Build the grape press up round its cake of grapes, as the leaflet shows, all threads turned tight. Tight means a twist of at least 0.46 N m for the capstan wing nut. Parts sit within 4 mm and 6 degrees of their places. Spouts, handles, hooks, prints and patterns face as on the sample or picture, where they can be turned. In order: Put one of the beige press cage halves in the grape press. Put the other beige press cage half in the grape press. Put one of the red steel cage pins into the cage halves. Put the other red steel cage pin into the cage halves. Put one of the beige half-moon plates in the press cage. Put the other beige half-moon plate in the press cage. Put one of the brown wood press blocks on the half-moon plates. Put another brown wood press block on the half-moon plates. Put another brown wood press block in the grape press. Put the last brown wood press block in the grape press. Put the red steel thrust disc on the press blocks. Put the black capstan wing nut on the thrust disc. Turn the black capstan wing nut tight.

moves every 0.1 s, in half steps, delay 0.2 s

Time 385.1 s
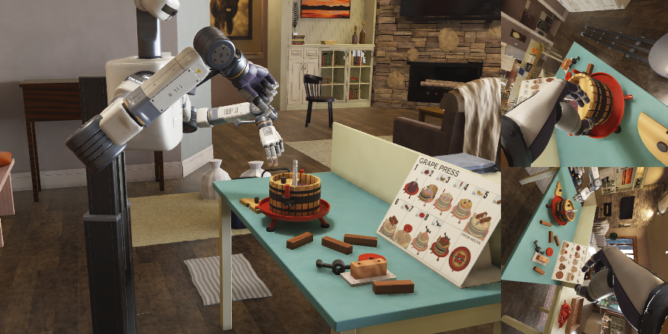C515 R513547554567574498506497600016t515525624i516569625m507544574r490540566l478539559e419559523 L521625747520598506481498598031t516476624i524430625m506431625r490460566l478461560e433589791

L488520538492468521500
L488524538492468521500
L486528539491468520500
L486530539490466518500
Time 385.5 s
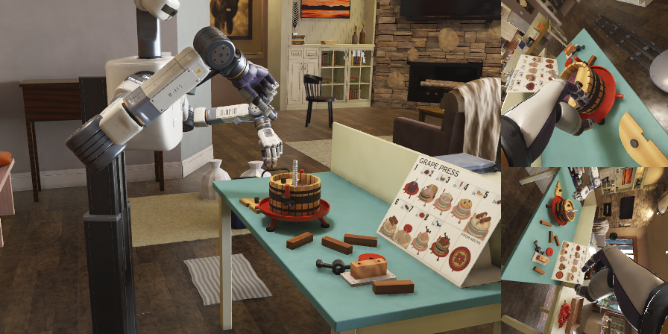C515 R513547554567574498506497600016t515525624i516569625m507544574r490540566l478539559e419559523 L517629755504600503459499591031t516476624i524430625m506431625r490460566l478461560e430589791

L484534540488468519500
L484538540487468517500
L484540540485468518500
L484542540484466517500
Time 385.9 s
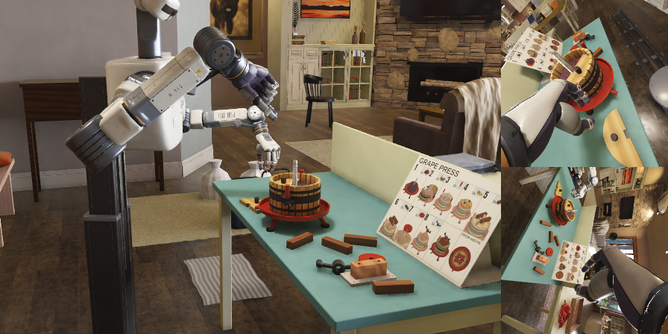C515 R513547554567574498506497600016t515525624i516569625m507544574r490540566l478539559e419559523 L514636762491599494439499580031t516476624i524430625m506431625r490460566l478461560e425591790

L487542541483466515500
L484546540483468515500
L487552536486472511500
L486566527489476509500
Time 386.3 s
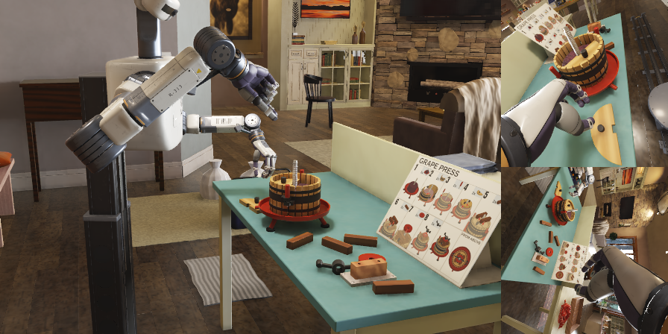C515 R513547554567574498506497600016t515525624i516569626m507544574r490540566l478539559e419559523 L510644770483596479423500563031t516476624i524430625m506431625r490460566l478461560e422594787

L489566513492484507500
L493556504
L499536498
L499518498
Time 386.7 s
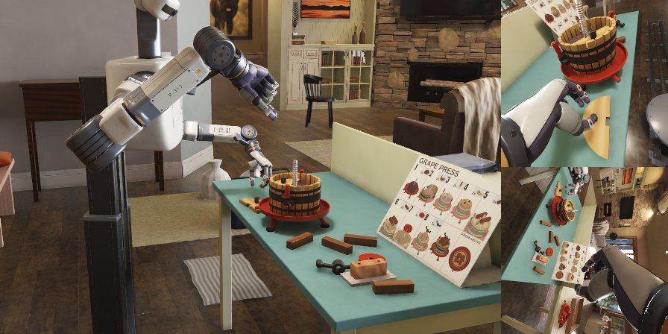C515 R513547554567574498506497600016t515525624i516569625m507544574r490540566l478539559e419559523 L508656773481594471416500554031t516476624i524430625m506431625r490460566l478461560e421599783

hold
hold
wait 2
L500512500t499503500i500497500m500497500
L499526498499500498500
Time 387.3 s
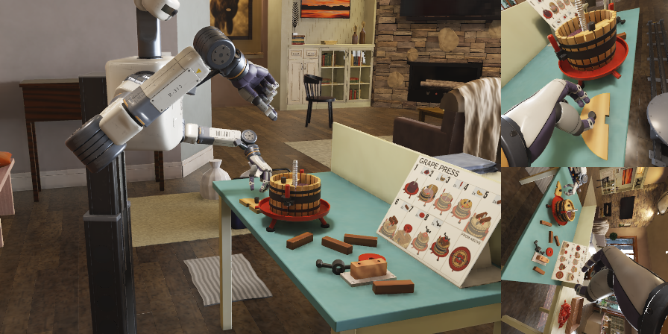C515 R513547554567574498506497600016t515525624i516569625m507544574r490540566l478539559e419559523 L508659773481594471416500554031t516476624i524430625m506431625r490460566l478461560e421599783

L498540497
L498544497t500501500
L498538497
L498530497
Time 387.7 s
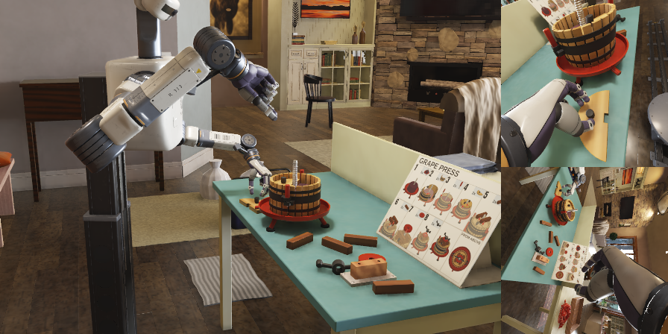C515 R513547554567574498506497600016t515525624i516569625m507544574r490540566l478539559e419559523 L508665773482594471416501554036t515479624i524428625m506428625r490460566l478461560e422602780

L499516498
hold
hold
hold
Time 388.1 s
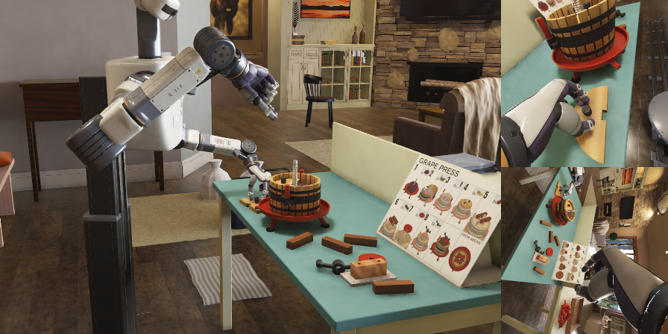C515 R513547554567574498506497600016t515525624i516569626m507544574r490540566l478539559e419559523 L508669772482594471416501554036t515479624i524428625m506428625r490460566l478461560e423604779

hold
Lt500495500i500504500m500505500
hold
Li500504500m500505500
Lt500496500i500504500m500505500
Li500504500m500505500
Lt500497500i500504500m500505500
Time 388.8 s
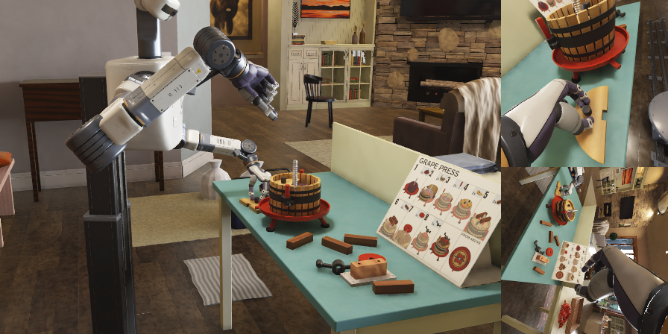C515 R513547554567574498506497600016t515525624i516569625m507544574r490540566l478539559e419559523 L508669772482594471416501554026t515474624i524432625m506434625r490460566l478461560e423604779

Lt500496500i500504500m500505500
Li500504500m500505500
Lt500496500i500504500m500502500
Lt500501500i500504500m500500499
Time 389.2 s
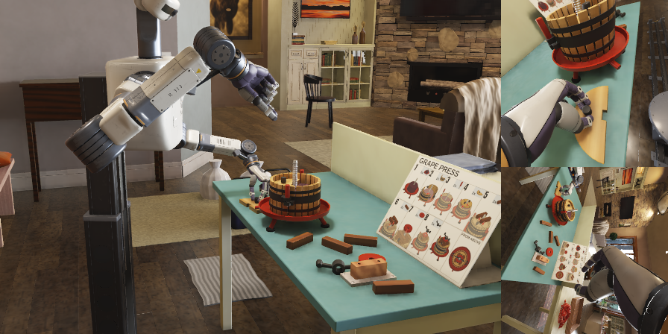C515 R513547554567574498506497600016t515525624i516569626m507544574r490540566l478539559e419559523 L508669772482594471416501554017t515470624i524437625m506439626r490460566l478461560e423604779

Li500505500
Lt500496499i499501500m500503499
Lt501487497i499503498m500507498r500500498l501500498
Lt501486496i499503498r500500497
L502492499t501486496i499505498m500506498l501500497
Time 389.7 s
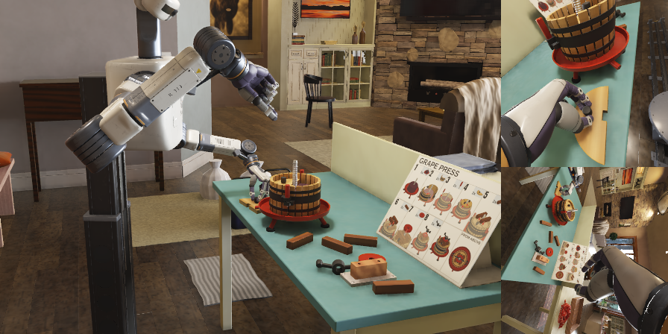C515 R513547554567574498506497600016t515525624i516569625m507544574r490540566l478539559e419559523 L507669772482594471416501554014t515469624i524440625m506440625r490460566l479461559e423604779

L502476499t501486496i499506498m500507497r500500497l501500497
L505452497500502500500r500500497
L508428490500504500500t501486496i499507498m500508497l500500498
L514410485500506500500t501485495m499509496r500500497l500500498
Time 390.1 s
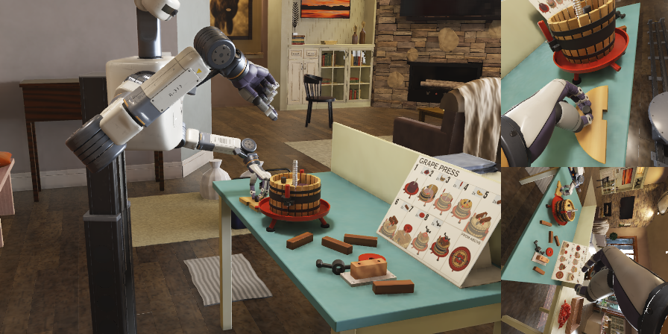C515 R513547554567574498506497600016t515525624i516569626m507544574r490540566l478539559e419559523 L508665772482594471416501554013t515468624i524440625m506440625r490460562l479461556e422602780

L520396479500510500500t501483494i498508497l500500498
L525390476500512500500t502480493i498509497m499510495r500499497l500499498
L527388475500512500500l500499498
L527390475498510501500r500499498
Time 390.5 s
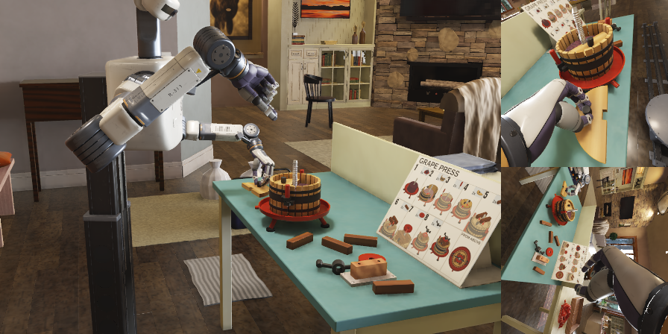C515 R513547554567574498506497600016t515525624i516569626m507544574r490540566l478539559e419559523 L512645768481594473419501559012t515467624i524440625m505441625r490460559l479461553e423596786

L527390475498510501500r500499498l500499499
L528390473500512500500
L527390472500512500500
L528390469498512501500t501481493r499498499l500499499
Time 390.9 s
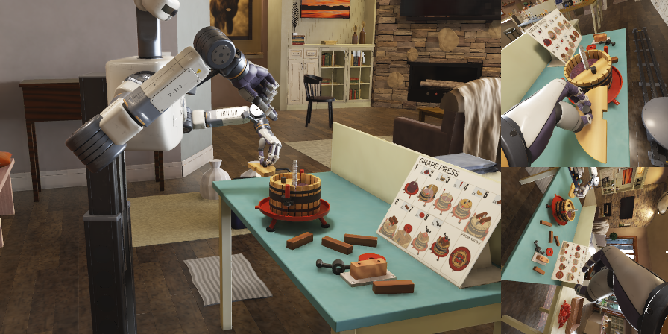C515 R513547554567574498506497600016t515525624i516569625m507544574r490540566l478539559e419559523 L517623763478594474424500565012t515467624i524440625m505441625r490458556l478459552e430589791

L531390467498514501500
L534394468500514500500
L538394466500514500500
L540400462500516500500
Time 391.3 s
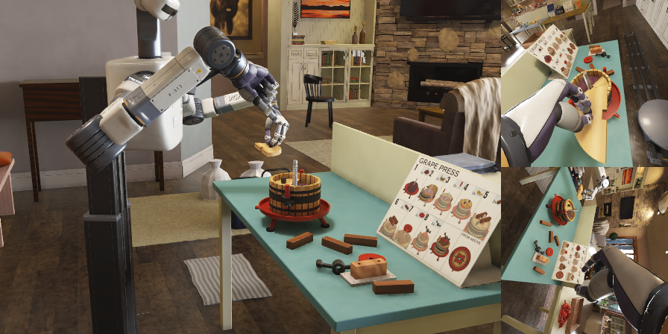C515 R513547554567574498506497600016t515525624i516569625m507544574r490540566l478539559e419559523 L523601757476594477431500572012t515467624i524440625m505441625r490457556l478458551e443580795

L544404457500518500500
L552416450497520499500
L562430439497524499500
L571460429499530498500e617484443
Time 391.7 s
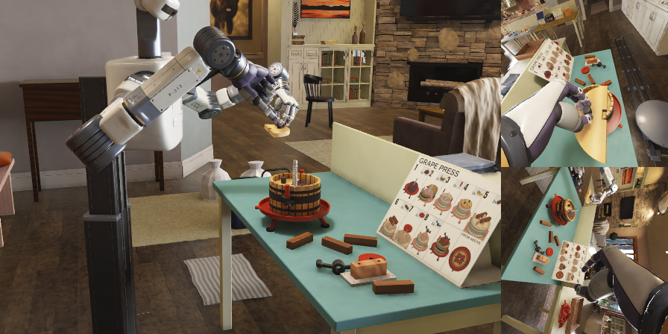C515 R513547554567574498506497600016t515525624i516569625m507544574r490540566l478539559e419559523 L531583749473594479440500580012t515467624i524440625m505441625r490457556l478458551e461575792

L574500425502532499500e604486440
L571540429502530499500
L563570438500524500500
L554586446499522498500
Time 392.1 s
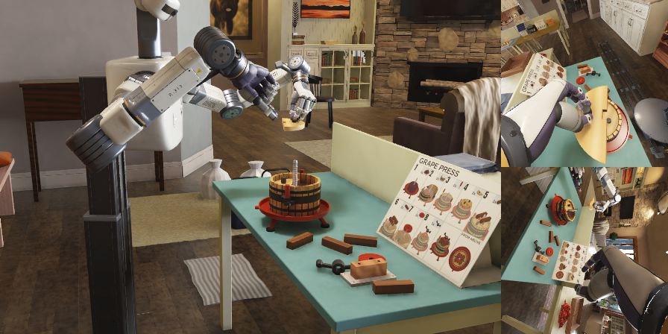C515 R513547554567574498506497600016t515525624i516569626m507544574r490540566l478539559e419559523 L545581735469594486458500591012t515467624i524440625m505441625r490457556l478458551e483574780

L546594453499520498500
L544596457499518498500
L542600458499516498500
L530596465502514499500
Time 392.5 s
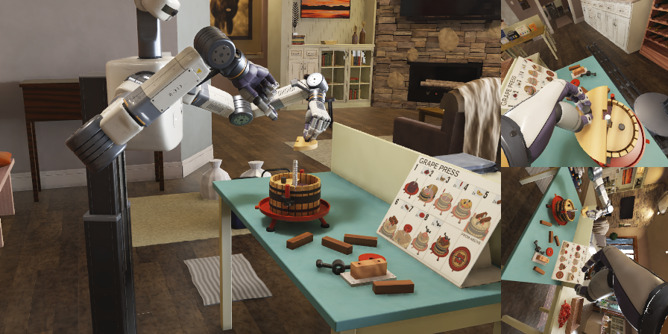C515 R513547554567574498506497600016t515525624i516569626m507544574r490540566l478539559e419559523 L556600725467594490472501596012t515467624i524440625m505441625r490457556l478458551e492579767

L512592477502512499500
L491576489502508499500
L476552503499504498500
L475526508
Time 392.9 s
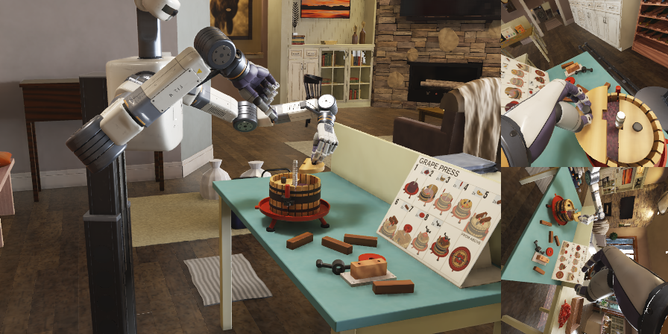C515 R514547554567574498506497600016t515525624i516569625m507544574r490540566l478539559e419559523 L559618719466594493480500598012t515467624i524440625m505441625r490457556l478458551e494583760

L485508507t500482494m500511495
L496500500
hold
hold
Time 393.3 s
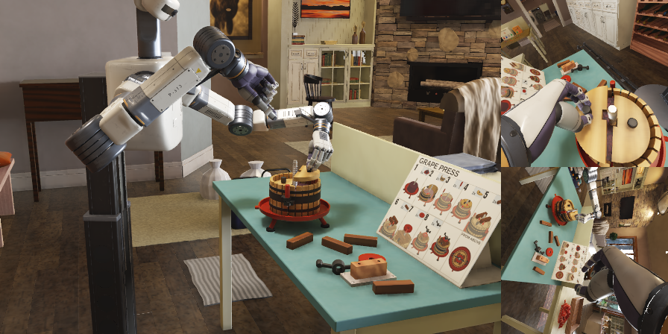C515 R513547554567574498506497600016t515525624i516569625m507544574r490540566l478539559e419559523 L555622721467594493480501598012t515467624i524440625m506441625r490457556l478458551e491586762

hold
hold
hold
L490508503499502498500
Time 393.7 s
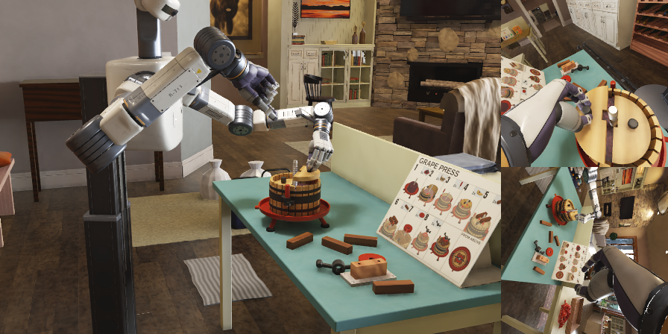C515 R513547554567574498506497600016t515525624i516569626m507544574r490540566l478539559e419559523 L555622720467594493480501598012t515468624i524441625m506441625r490457556l478458551e491586762

L483518506
L483532506499502498500
L490538503
L497544502
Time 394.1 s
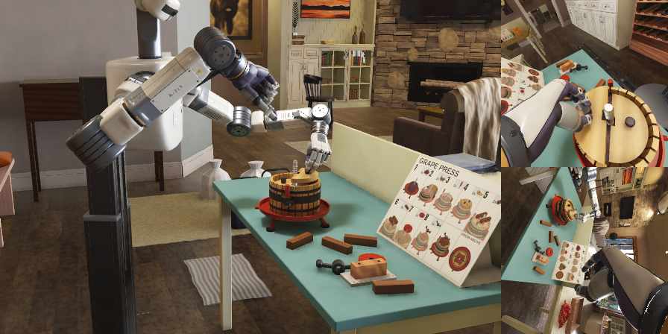C515 R513547554567574498506497600016t515525624i516569625m507544574r490540566l478539559e419559523 L553625721468595493482501598012t515468624i524441625m506441625r490457556l478458551e488588763

L500542500
L500534500
L500524500499500498500
L500512500
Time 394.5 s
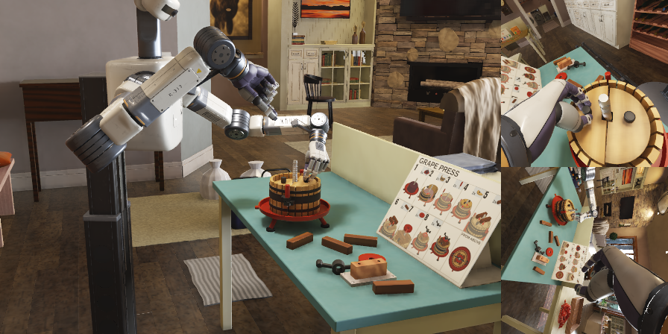C515 R513547554567574498506497600016t515525624i516569625m507544574r490540566l478539559e419559523 L553634722468594493482502598012t515468624i524441625m506441625r490457556l478458551e487591762

hold
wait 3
L500502500t500490498i499504499m500506498
Lt499500500i500501500m500501500
Lt500502500i500498500m500498500
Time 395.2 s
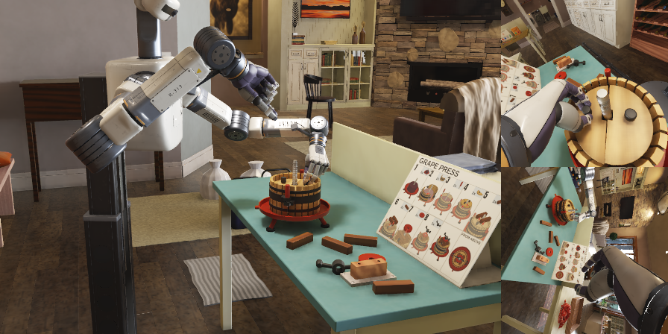C515 R513547554567574498506497600016t515525624i516569625m507544574r490540566l478539559e419559523 L553635721469595492482502598013t515468625i524440625m506440625r490457556l478458551e487591762

Lt500504500i500496500m500496500
Lt500507500i500491500m500491500r500501502l500501501
Lt500507500i500492500m500491500r501504504l501503503
Lt500504500i500495500m500494500r500501505l500501504
Lr500501503l501501503
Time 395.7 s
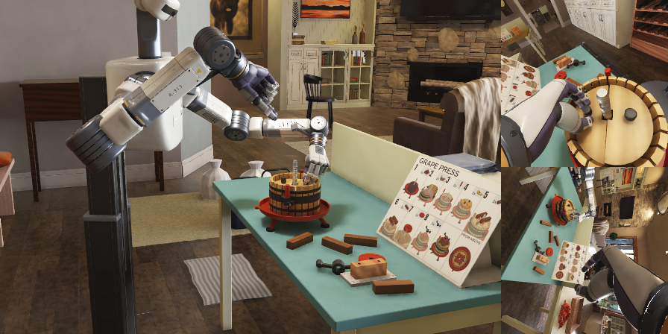C515 R513547554567574498506497600016t515525624i516569625m507544574r490540566l478539559e419559523 L553635722469595492482502598028t514475625i524432625m506432625r490458557l478459552e487591762

Lr500500506l501500506
hold
L500490500r500501505
L503472501t501499500r500500502l500500501
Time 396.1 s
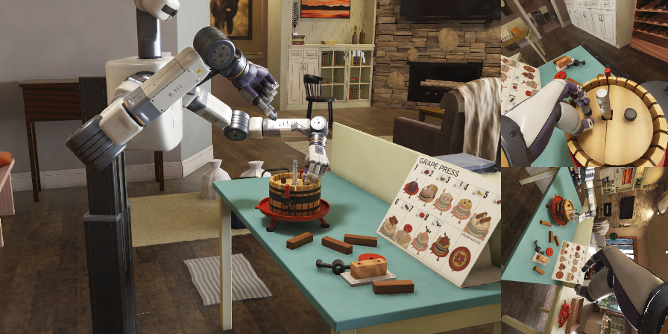C515 R513547554567574498506497600016t515525624i516569626m507544574r490540566l478539559e419559523 L553635721469595492482502598031t514476624i524431625m506430625r490460564l479461558e487591762

L506454494501498497500e503482512
L507440481502494492500
L508448463506490482500
L504472441508484474500
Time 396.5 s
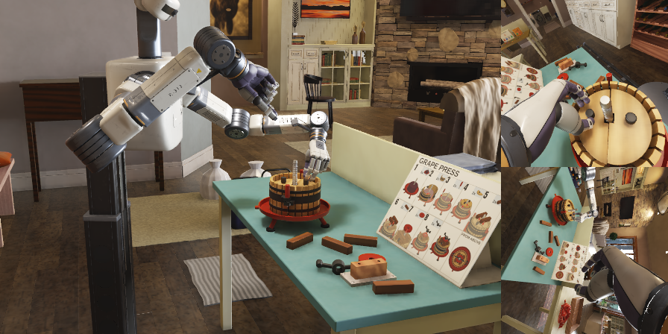C515 R513547554567574498506497600016t515525624i516569625m507544574r490540566l478539559e419558523 L554627720471595492480502598030t515476624i524431625m506430625r490460566l479461559e487589764

L501494425509480469500
L498502419510478466500
L495508421513478467500
L488514423513478467500
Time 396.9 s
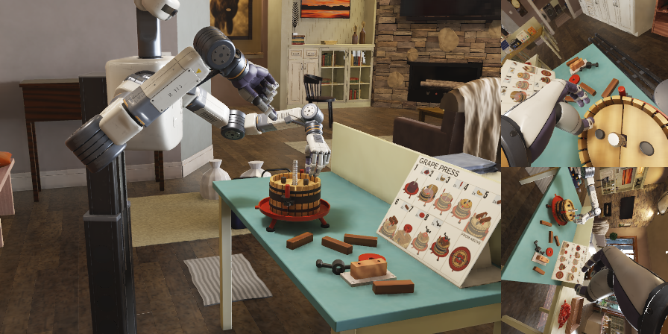C515 R513547554567574498506497600016t515525624i516569626m507544574r490540566l478539559e419559523 L555624707492600496468501595030t515476624i524431625m506430625r490460566l479461559e483593766

L484522423513478467500
L478530425515478467500
L472538426516478469500
L468544428519478470500
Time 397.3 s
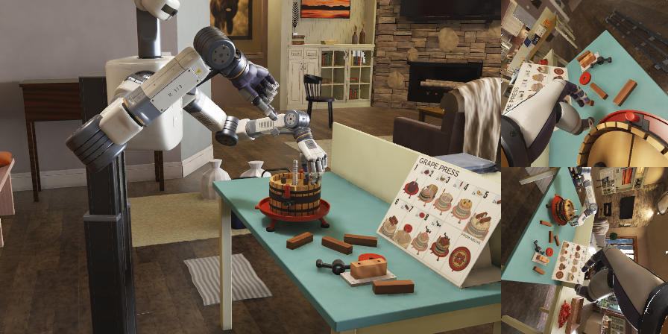C515 R513547554567574498506497600016t515525624i516569626m507544574r490540566l478539559e419559523 L553628692514599507454500589030t515476624i524431625m506430625r490460566l479461559e478599763

L462552429519480470500
L459556432521480469500
L453564435522478470500
L450568437523478472500
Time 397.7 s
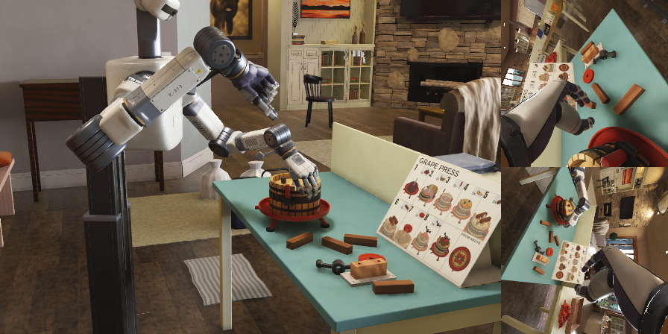C515 R513547554567574498506497600016t515525624i516569625m507544574r490540566l478539559e419559523 L546638678532592523442500581030t515476624i524431625m506430625r490460566l479461559e472609754

L454576444522480475500
L464582456520484479500
L481578476515490486500
L494562494508496493500
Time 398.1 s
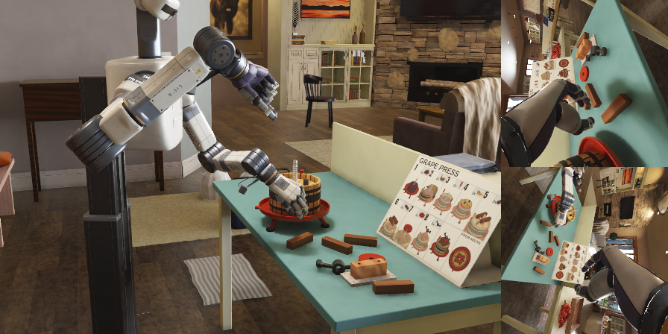C515 R513547554567574498506497600016t515525624i516569626m507544574r490540566l478539559e419558523 L538653667542581540431500572030t515476624i524431625m506430625r490460566l479461559e463620739

L502540503
L503518505
hold
hold
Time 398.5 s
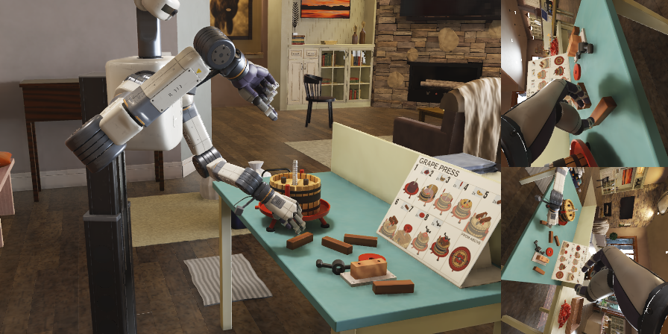C515 R513547554567574498506497600016t515525624i516569625m507544574r490540566l478539559e419559523 L537662667544579544430500571030t515476624i524431625m506430625r490460566l479461559e460622736

hold
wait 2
L504514502t500506500i500494500m501495500
L507528503500498500500
L508540505
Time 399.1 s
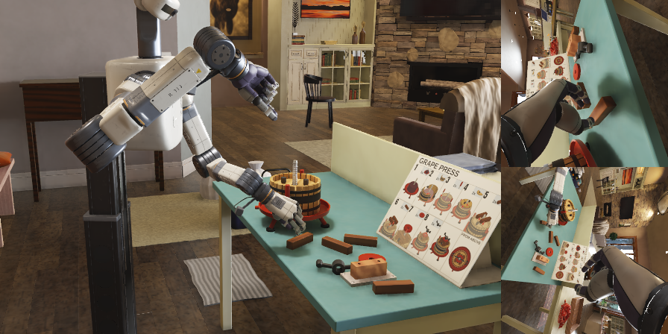C515 R513547554567574498506497600016t515525624i516569625m507544574r490540566l478539559e419559523 L537662667544579544430500571030t515476624i524431625m506430625r490460566l479461559e460622736

L509542506497498499500i500499500
L509538506
L507530503
L503516501
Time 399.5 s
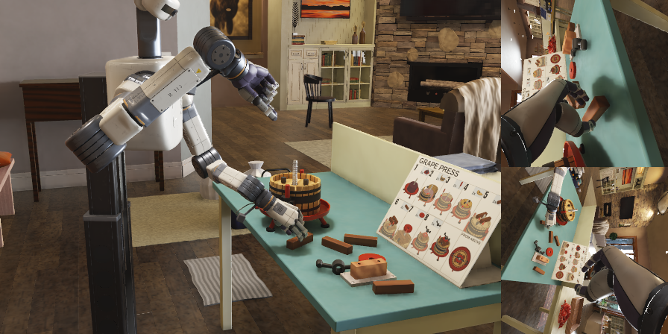C515 R513547554567574498506497600016t515525624i516569626m507544574r490540566l478539559e419559523 L539669668543579544429500570041t515481624i524425625m507425625r490460566l479461559e459622735

L500506500
hold
hold
hold
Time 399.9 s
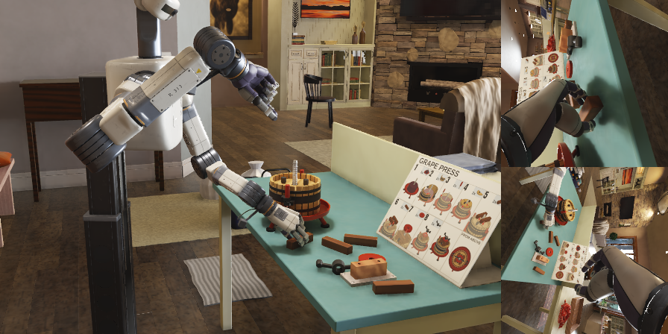C515 R513547554567574498506497600016t515525624i516569626m507544574r490540566l478539559e419559523 L539672668543579543429501570041t515481624i524425625m507425625r490460566l479461559e459622735

Lt500494500i500505500m500505500
hold
Li500505500m500505500
Lt500495500i500505500m500505500
Lt500496500i500505500m500505500
Lt500496500i500505500m500505500
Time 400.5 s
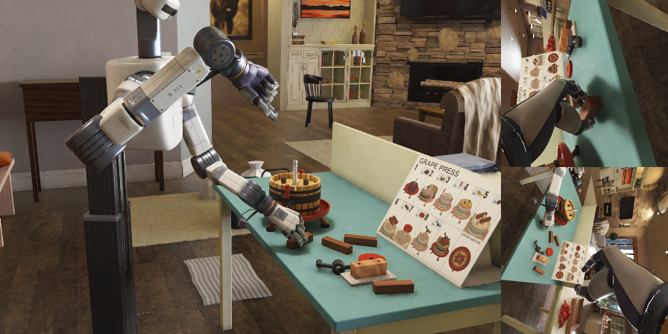C515 R513547554567574498506497600016t515525624i516569626m507544574r490540566l478539559e419559523 L539672668543579543429501570030t515476624i524431625m507431625r490460566l479461559e459622735

Lt500499500i500501500m500501500
Lt501491498i499503499m499504499r500500499
Lt501482495i499507498m499507497r500500497l500500497
Lt502476492i499511497m499511495l501500497
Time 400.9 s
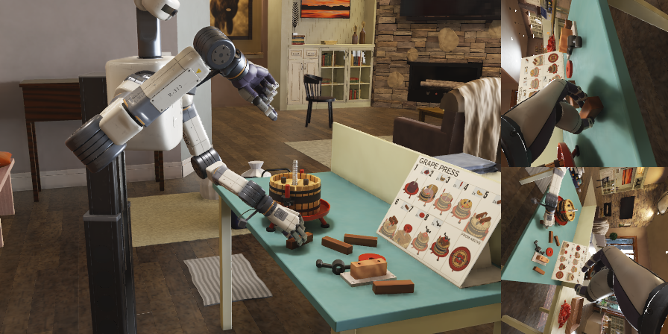C515 R513547554567574498506497600016t515525624i516569625m507544574r490540566l478539559e419559523 L539672668543579543429501570025t515474625i524434626m507434626r490460566l479461559e459622735

L500490500r500500497e509496506
L501474502500502500500i498512496m500512495r500500497l501499498
L499448510500506500500t502478493l500500498
L496426521500512500500r500500497l500500498
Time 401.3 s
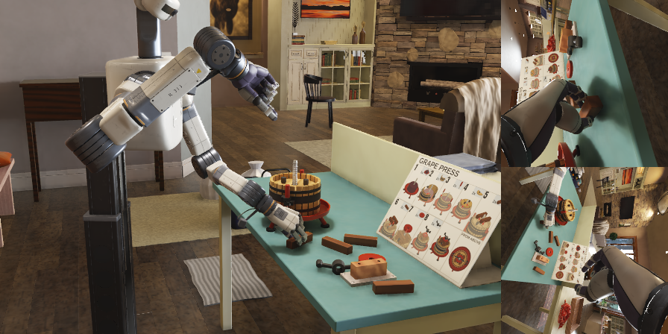C515 R513547554567574498506497600016t515525624i516569626m507544574r490540566l478539559e419559523 L539670668544579543429501571022t515472624i524434625m506434625r490460562l479460556e460622736

L494406532500520500500r500500497l500500498
L493396542500528500500
L492390549500532500500m499511496r500499497l500499498
L492392552500534500500
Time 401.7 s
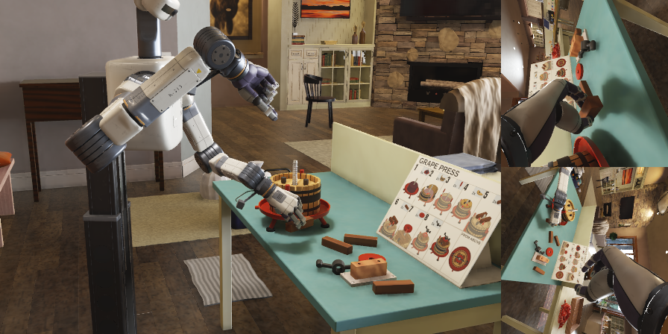C515 R513547554567574498506497600016t515525624i516569625m507544574r490540566l478539559e419559523 L539653674549579537439501579022t515472624i523435625m507435625r490460559l479460553e463617749

L491394555500536500500e527422603
L491398559501538502500r499499499l500499499
L492406561501540502500
L492420563500540500500
